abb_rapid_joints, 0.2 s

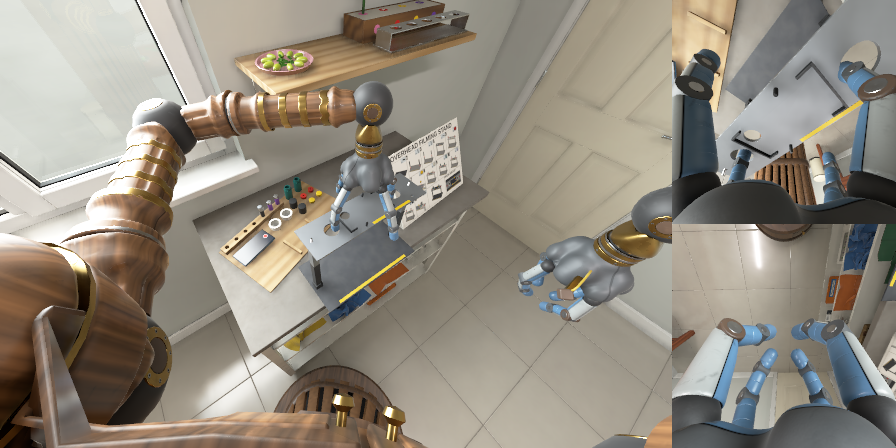R joints 91 85 -88 139 88 -95 47, 426 -410 249, 0 0 -100, 100 2 0, 38, tips 0 -29 179, 28 0 179, 0 29 178, -28 0 179. L joints 32 88 -85 113 95 -93 -141, 565 31 279, -9 -5 -99, 74 -67 -3, 176, tips 0 98 180, 116 0 177, 0 -97 180, -116 0 177. Torso joints 419. Base. Camera 110 13 797, 60 13 -79, 21 -98 0
T_ROB_R: MoveAbsJ [90.8,84.6,-88.0,139.2,87.7,-95.2,47.1], vmax, fine, tool0;
T_ROB_R: g_MoveTo 38.0;
T_ROB_R: Set_thumb [0.0,-28.7,179.0];
T_ROB_R: Set_index [28.2,0.2,178.5];
T_ROB_R: Set_middle [0.0,28.8,178.4];
T_ROB_R: Set_ring [-28.1,0.1,178.9];
T_ROB_L: MoveAbsJ [32.4,87.9,-85.1,113.4,95.3,-93.4,-140.9], vmax, fine, tool0;
T_ROB_L: g_MoveTo 176.2;
T_ROB_L: Set_thumb [0.0,98.4,179.7];
T_ROB_L: Set_index [115.6,0.2,177.3];
T_ROB_L: Set_middle [-0.4,-97.4,180.2];
T_ROB_L: Set_ring [-116.3,0.1,176.7];
Set_torso [419.3];
Set_base [0.0,0.0,0.0];

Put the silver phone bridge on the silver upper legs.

T_ROB_R: g_MoveTo 38.1;
T_ROB_R: Set_thumb [0.0,-29.0,179.1];
T_ROB_R: Set_index [28.8,0.2,178.1];
T_ROB_R: Set_middle [0.0,28.3,177.8];
T_ROB_R: Set_ring [-27.6,0.1,178.4];
T_ROB_L: MoveAbsJ [32.1,87.9,-85.2,112.9,95.8,-93.8,-141.1], vmax, fine, tool0;
T_ROB_L: g_MoveTo 161.2;
T_ROB_L: Set_thumb [0.0,99.4,179.7];
T_ROB_L: Set_index [116.4,0.2,176.8];
T_ROB_L: Set_middle [-1.4,-97.4,180.2];
T_ROB_L: Set_ring [-117.3,0.1,176.7];
Set_base [0.0,0.1,0.0];
